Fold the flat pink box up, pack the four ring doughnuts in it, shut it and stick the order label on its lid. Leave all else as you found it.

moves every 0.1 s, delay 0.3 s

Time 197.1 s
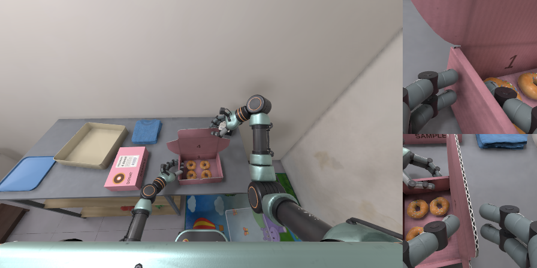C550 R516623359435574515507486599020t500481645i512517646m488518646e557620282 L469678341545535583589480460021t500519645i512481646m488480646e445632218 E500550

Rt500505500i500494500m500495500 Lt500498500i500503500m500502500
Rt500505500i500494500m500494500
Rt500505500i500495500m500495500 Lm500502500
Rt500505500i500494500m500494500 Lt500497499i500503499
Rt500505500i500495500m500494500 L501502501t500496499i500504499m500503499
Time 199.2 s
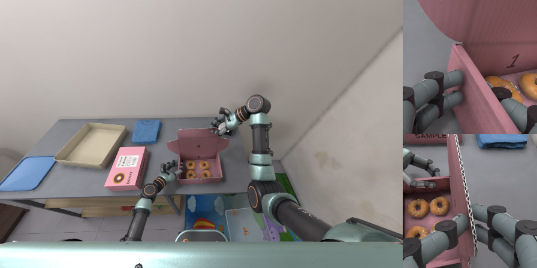C550 R516623360435574515507486599000t500491645i512507647m488507646e556620283 L469679342543536583590478462011t500514644i512486646m488486645e445632220 E500550

R502507502515496504500t500521489i500483492m500485493
R502509501519495505500t500529481i500476486m500478488
R502511502519494504500t500529481i500474485
R502513503519494503500i500473484
R502514504519494502500t500527483i500471484
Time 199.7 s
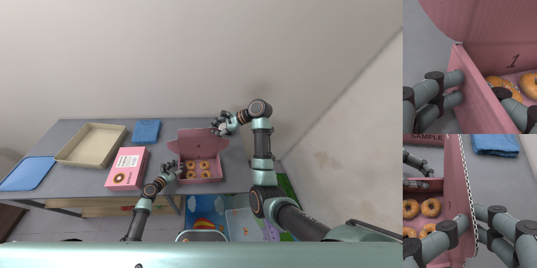C550 R516623360431569523504473596000t500492645i512508647m488506646e558622280 L469679342543536583590478462011t500515644i512486646m488486645e445632220 E500550

R502517503519494502500i500470483
R502518503517494501500
R502517503510496500500t500526483i500471484m500478488
R502515503
R502513503500500499500
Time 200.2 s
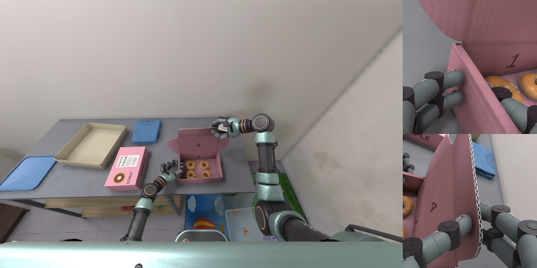C550 R516625361424554537498441581000t500494643i512511648m488505645e562628270 L469679343543536583590478462011t500514644i512486646m488486645e445633221 E500550

hold
hold
Ri500473486
R502511502499499499500t500525484i500475487m500479489 Lt500492497i500505498m500505498
R502514502506497499500t500522487i500477489m500482491 Lt500486495i500509497m500509497
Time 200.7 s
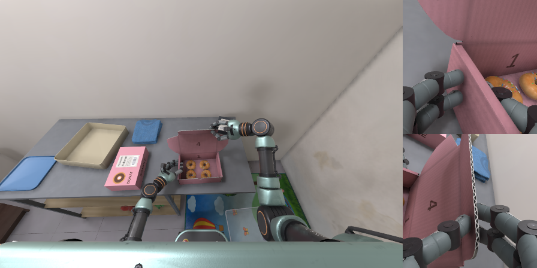C550 R516626361424551540496435576000t500494643i512510647m488506645e563629266 L469679343543536583590478462011t500515644i512486646m488486645e445633221 E500550

R502518502513496499500t500519489i500479490m500483492 Lt500485494i500510496m500510496
R502521501517495499500t500518490i500480491m500484492
R502522501518495498500t500517491i500482492m500485493
R502522502518495498500t500516491i500483492
R502521502518496498500t500516491i500484493m500486493
R502521502519496498500i500485494m500486494
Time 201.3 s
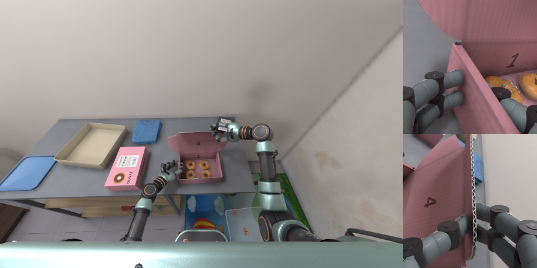C550 R516628361422544544493423564000t500494644i512510647m488506646e564631262 L469679343543536583590478462010t500513644i512487645m488486645e445633221 E500550

R501520501519496498500t500516492i500486494
R502520502518497498500
R501520502519497497500
R501519502519498497500i500487494m500486494
R501518502519498497500
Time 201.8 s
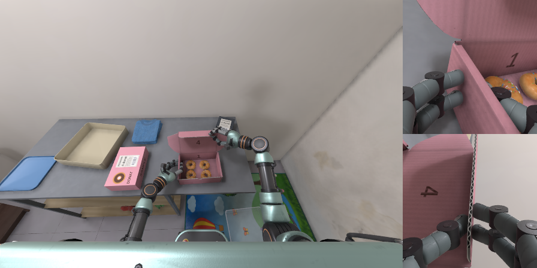C550 R516635361419530551487407533000t500493644i512509647m488507645e565632254 L469679343543536583590478462010t500513644i512487645m488487645e445633221 E500550

R501518502519499498500t500516491i500487495
R501516501517499498500
R502507498504500500500
R502497494490500502500t500512493i500490496m500490496
R502492492482501503500t500504498i500497499m500497499
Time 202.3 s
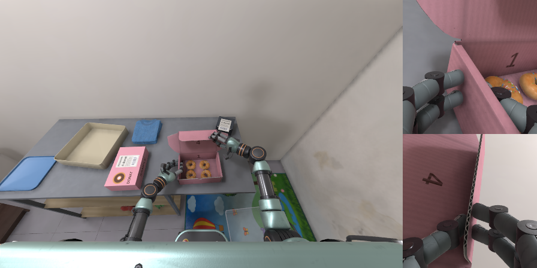C550 R516640360419513556482402498000t500493645i512509647m488507645e565633249 L469679343543536583590478462010t500513644i512487645m488487645e445633221 E500550

R502491492480501503500t500499500i500501500m500501500 Lt500490496i500507497m500507497
R502491492480502503500t500498500i500502500m500502500 Lt500496499i500503499m500502499
R502491493480503503500t500500499i500501500m500500499 Lt500501500i500499500m500499500
R501491494481503504500t500499500i500501500m500501500 L501507500t500502500i500498500m500498500
R501490495481504503500t500496500i500504499m500503500 L501504500t500503500i500496500m500497500
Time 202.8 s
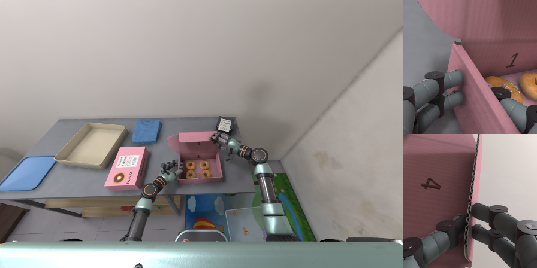C550 R516637356419518556486402510000t500492645i512510648m488508646e566634246 L469679342543536583590478463010t500513644i512487645m488487645e445633220 E500550

R501491495481504503500t500488501i500513499m500514501 L502501500t500503500i500495500m500496500
R501490495483504502500i500511499m500513501 L502499500t500506501i500494501m500494501
R501495497489502502500t500491500i500507499m500508500 L502499500t500507501i500495501m500495501
Rm500503500 Lt500507501i500496501m500496501
Lt500505501m500497501
